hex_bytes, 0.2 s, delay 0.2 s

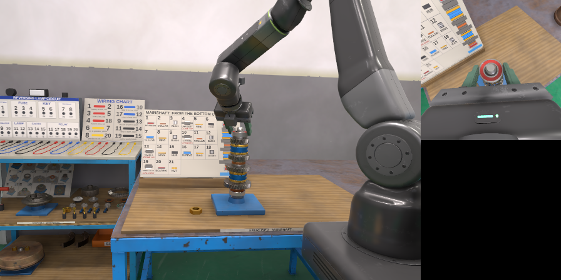R 102 126 1007, 29 69 66, 92 0 -40, 54. Base. Camera 403, 1 16 99, 100 -3 0

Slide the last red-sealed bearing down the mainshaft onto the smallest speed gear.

8008008008008008005F9800800800
